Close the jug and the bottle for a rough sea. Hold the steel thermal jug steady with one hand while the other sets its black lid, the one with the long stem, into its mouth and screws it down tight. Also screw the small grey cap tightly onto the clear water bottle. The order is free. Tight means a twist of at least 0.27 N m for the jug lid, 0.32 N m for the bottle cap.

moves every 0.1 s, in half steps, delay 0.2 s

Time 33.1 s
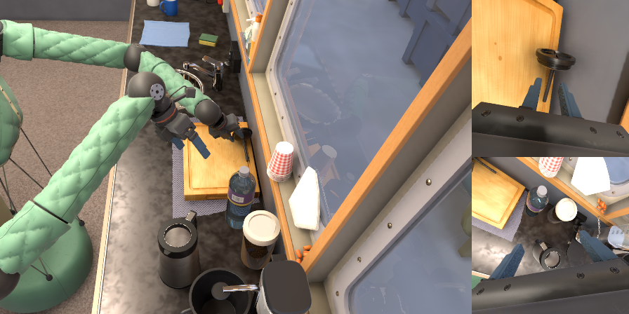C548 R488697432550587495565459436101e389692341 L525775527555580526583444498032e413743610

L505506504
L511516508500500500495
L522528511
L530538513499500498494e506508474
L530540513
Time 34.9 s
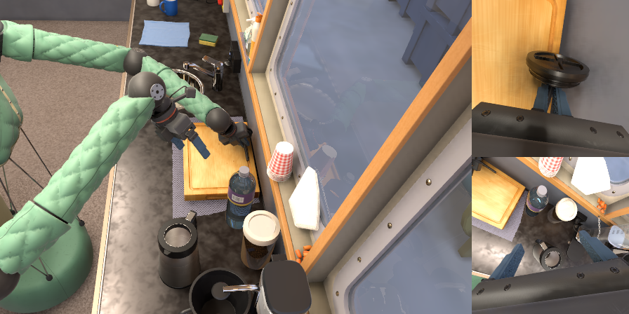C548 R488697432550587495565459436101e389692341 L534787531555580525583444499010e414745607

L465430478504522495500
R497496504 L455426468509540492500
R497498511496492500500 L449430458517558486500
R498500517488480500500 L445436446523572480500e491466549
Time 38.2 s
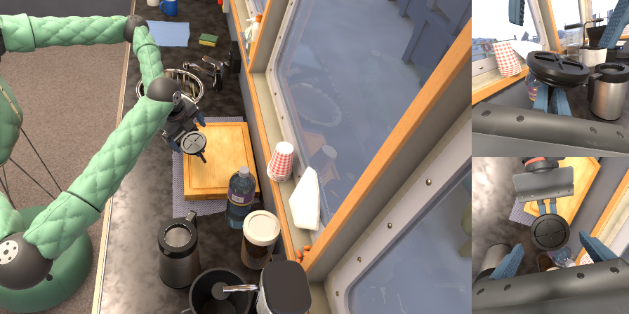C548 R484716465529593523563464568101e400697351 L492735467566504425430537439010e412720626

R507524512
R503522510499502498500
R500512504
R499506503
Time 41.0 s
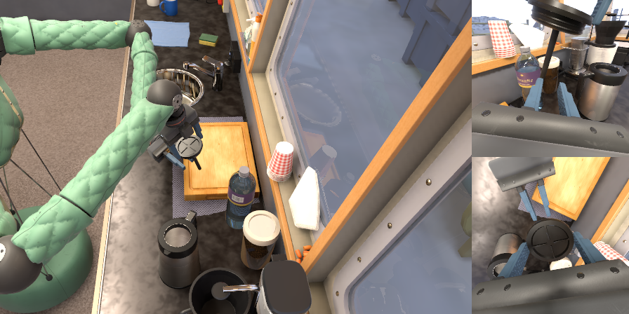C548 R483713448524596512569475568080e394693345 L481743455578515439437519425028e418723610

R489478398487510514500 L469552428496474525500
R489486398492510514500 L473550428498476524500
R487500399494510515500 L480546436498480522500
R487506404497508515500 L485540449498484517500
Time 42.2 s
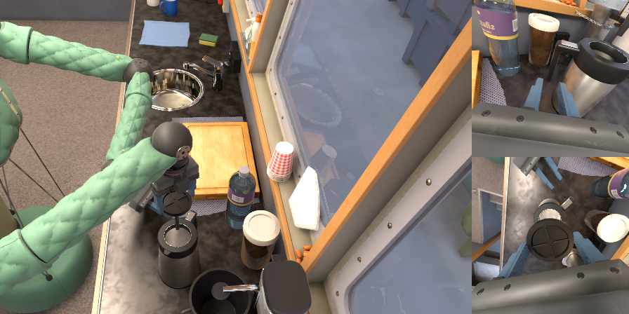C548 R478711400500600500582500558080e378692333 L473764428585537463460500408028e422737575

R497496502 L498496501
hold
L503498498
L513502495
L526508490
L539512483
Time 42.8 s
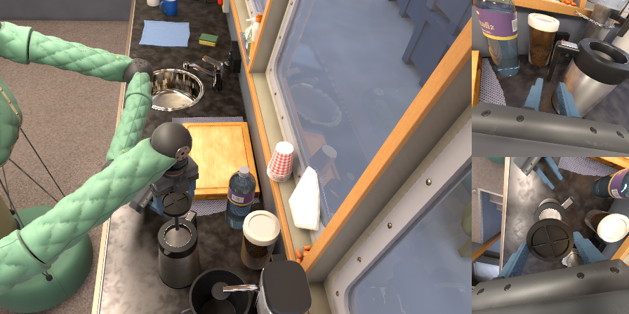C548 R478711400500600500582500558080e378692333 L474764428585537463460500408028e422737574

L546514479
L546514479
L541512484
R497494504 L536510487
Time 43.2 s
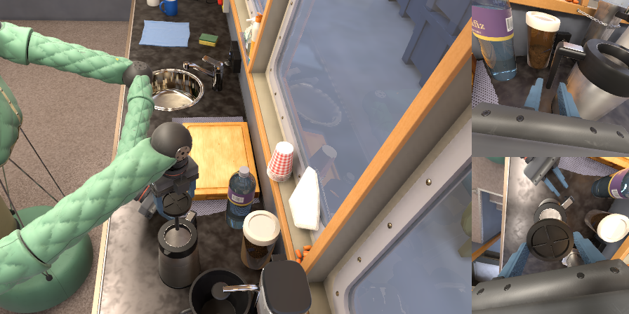C548 R478711400500600500582500558080e378692333 L483767424585537464461500408028e422738569

L528508489
L518506492
R497506502 L510502497500500500472
R497526502
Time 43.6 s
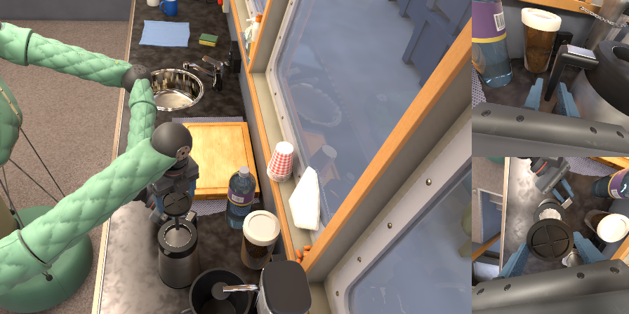C548 R478711400500600500582500558080e378692333 L491770421585537463461500408028e422738565

R497548502 L498498501
R497568502
R497576499 L498496501
R498574501
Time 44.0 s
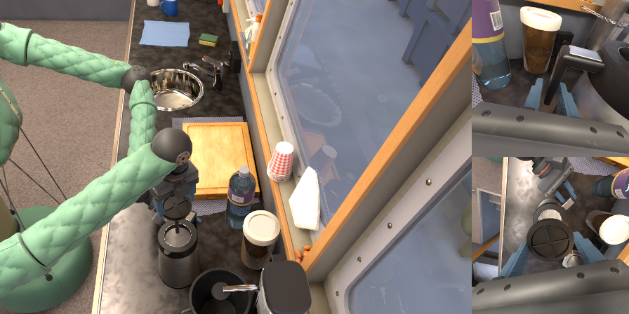C548 R478718400500600500582500558080e376696332 L492771420585537463460500408028e422738564

R497562502e500516500
R497546504
R497526502
R497508502
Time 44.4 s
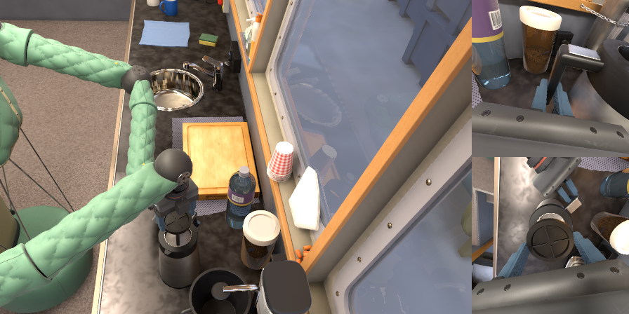C548 R478734399500600500582500558080e374699330 L492771420585538463460500408013e422738565

R497498502
hold
hold
hold
hold
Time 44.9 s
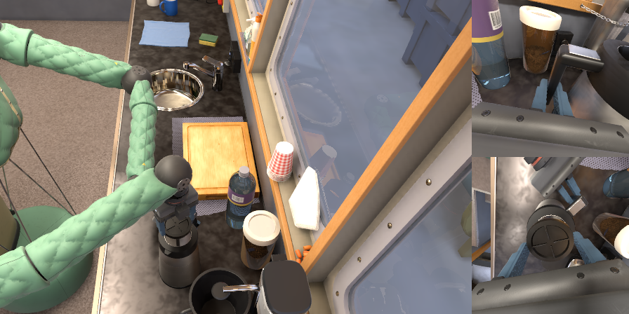C548 R478737400500600500582500558080e374700330 L492771420585538463460500408013e422738565

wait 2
R499502503 L499494503
R499512503
R498522501 L497494504500498500500
R498526501
R498522501
R499518503 L498494501
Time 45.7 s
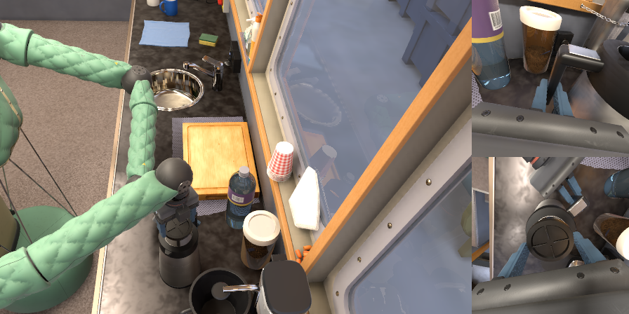C548 R479741399500600500582500558080e374701330 L492771420585538463460500408013e422738565

R497512504
R497508502
R498506501
R498504501
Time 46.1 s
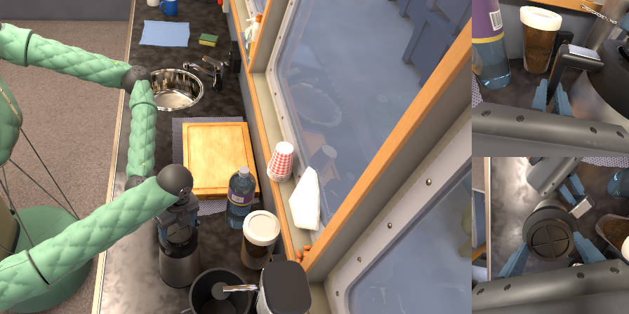C548 R479745400500600500582500558080e374702330 L492771420585538463460500408013e422738564

hold
hold
hold
R497502502
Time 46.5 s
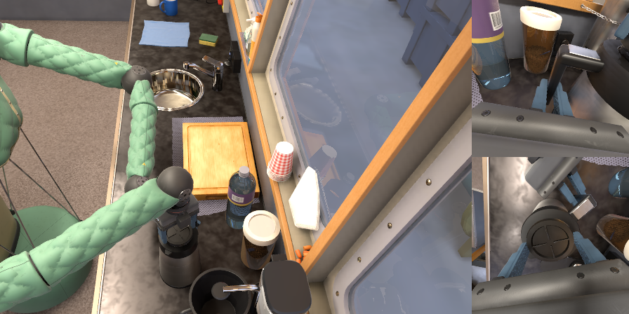C548 R479747399500600500582500558080e374703330 L492771420585538463460500408013e422738564

R497506502
R497506504
R497500502500506500500
R497498502500542500500
R497498502500580500500
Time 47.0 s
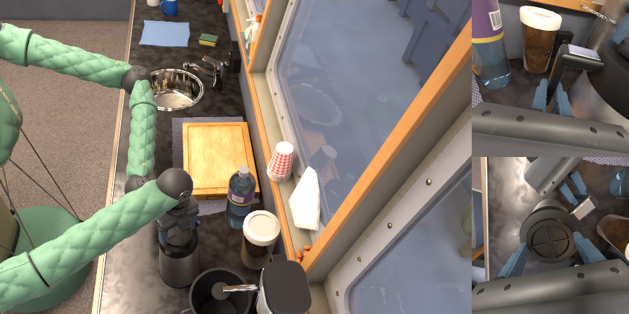C548 R479748399500600500582500558080e373703330 L492771420585538463460500408013e422738565

R497498502500598500500e510502506
R497498502500602500500
R497498502500602500500
R497498504500600500500
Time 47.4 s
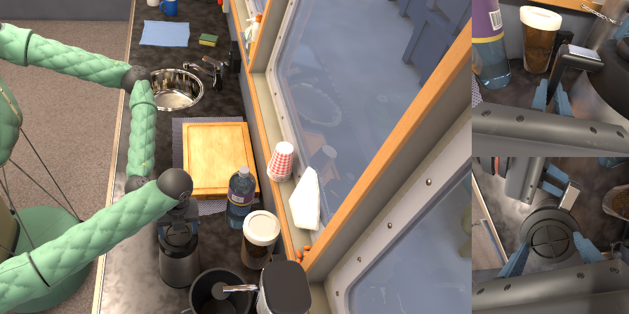C548 R479748399500600500600500503080e373703330 L492771420585538463460500408013e422738564

R497498504500602500500e513500507
R497498502500602500500
R497496502500602500500
R497496502500604500500
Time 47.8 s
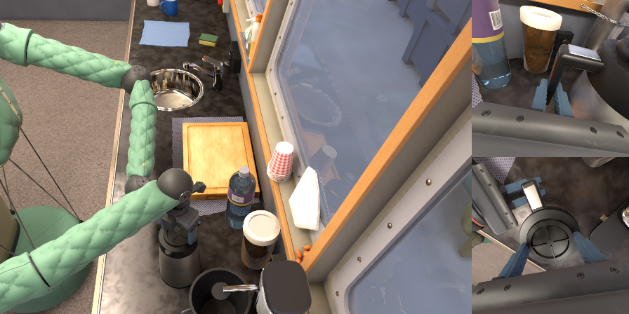C548 R479748400500600500576500435080e373703330 L492771420585538463460500408013e422738564

R497496502500602500500
R498496501498602501500e513498507
R498496501498602501500
R498496501498600501500
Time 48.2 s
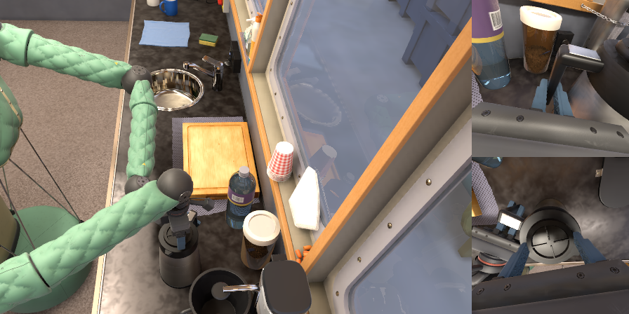C548 R479748400500600501509501400080e373703330 L492771420585538464460500408013e422738564

R497496502498602501500
R497496502498600501500
R497496502498602501500
R497496502498596501500e513498507
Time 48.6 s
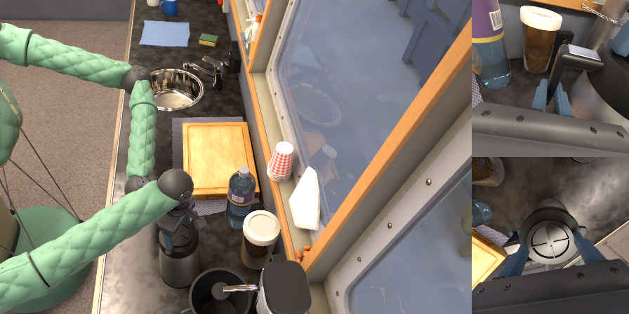C548 R479749400500600501439501421080e373703330 L492771420585538464461500408013e422738564

R498496501498564501500
R502496499
hold
hold
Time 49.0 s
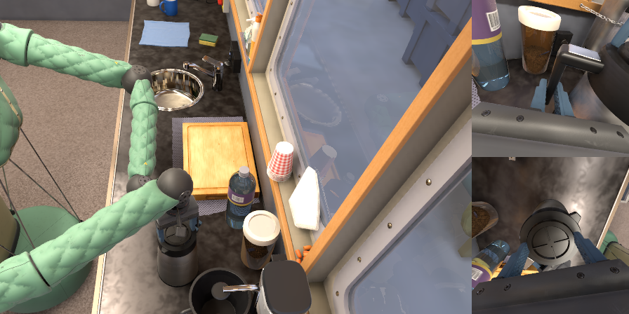C548 R478748400498600500409498459082e374703330 L493770420584538462459500409015e422738565

R505498497500514496517 L489496504500496500514
hold
R503498498498514497500
hold
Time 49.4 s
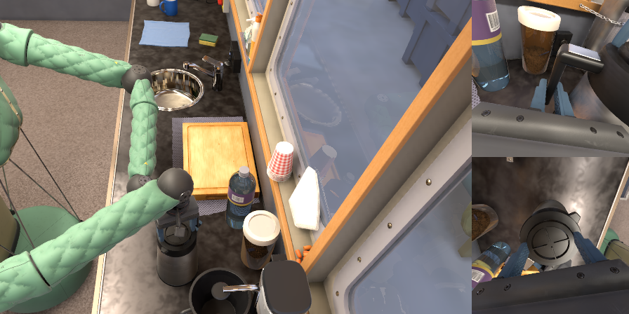C548 R478748400499600501408499460092e374703330 L492770420584538462459500409026e422738565

L497496504499496498500
L499496503
R498488501 L495496503
R498474501 L490492506
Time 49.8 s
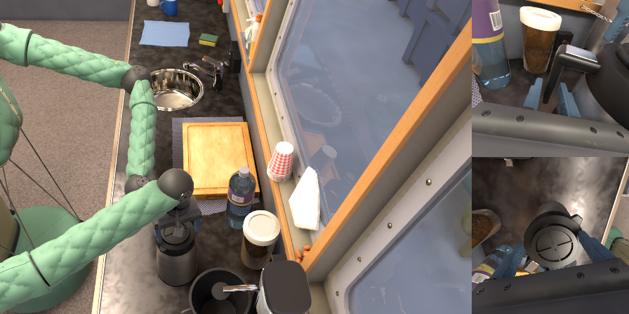C548 R479749399500600500407499464098e374703330 L492770420585538463461500408029e422738564

R495456503501500497500 L478488510
R492438502498500492500 L468482516
R483424498495500482500 L454476524
R472418495491500471500 L446470530
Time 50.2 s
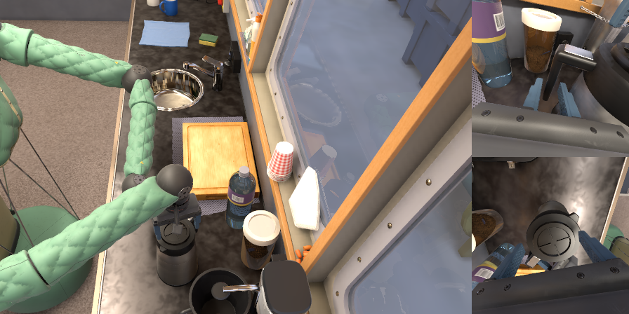C548 R478741399502600499406502465098e373701329 L488769422585538464461500408029e422738567

R462414494488500463500 L437466540
R458414494489500460500 L435462548
R463424495491500464500 L436460554
R471440498493500472500 L435460559
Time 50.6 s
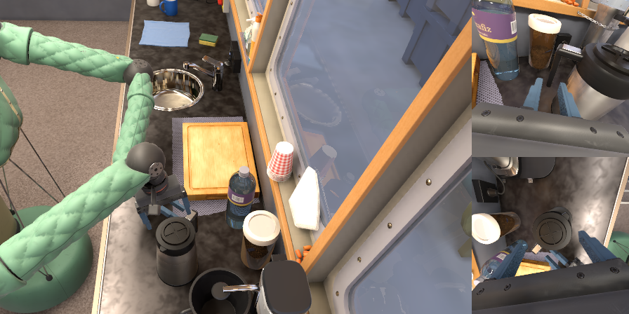C548 R471723398527596492410523464098e362698323 L475762430585537464461500408029e423736576

R481462499496500481500 L439462559
R491482500 L448466550
L458472540
L468480529
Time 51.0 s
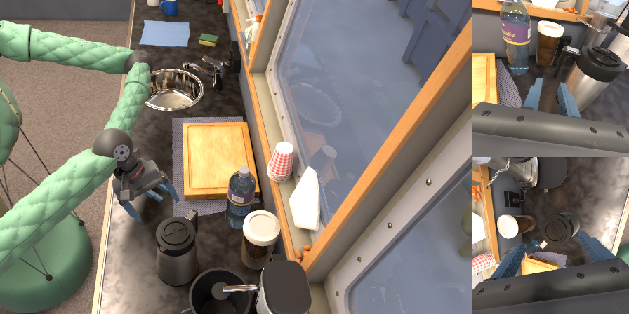C548 R467715397541591489414535463098e355697321 L462754441585537463461500408029e422733587

L481488515
L491494508
R497496502
hold
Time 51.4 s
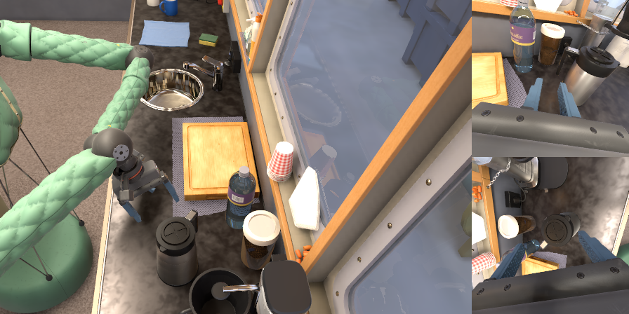C548 R467715397541591489414535463098e355697321 L458752445585538464461500408029e422732591

L498496501
hold
hold
hold
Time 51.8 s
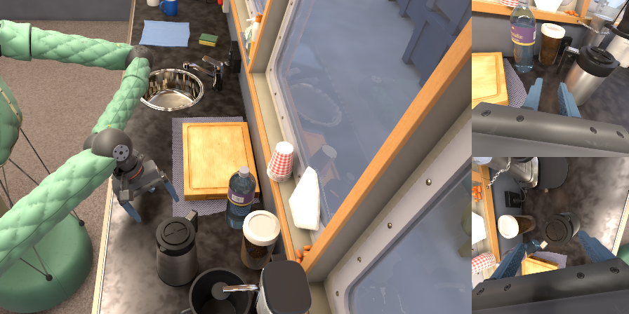C548 R467715397541591489414535463098e355697321 L458752445585538464461500408029e422732591

hold
hold
hold
hold
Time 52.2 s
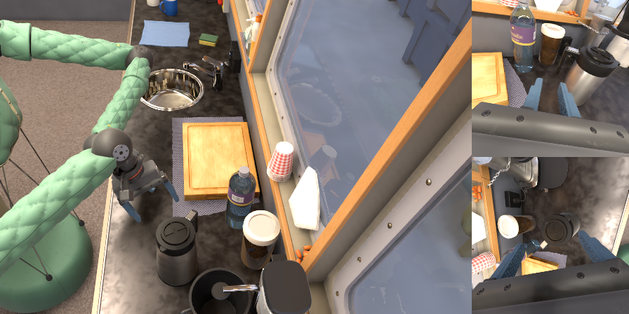C548 R467715397541591489414534463098e355697321 L458752445585538464461500408029e422732591

done
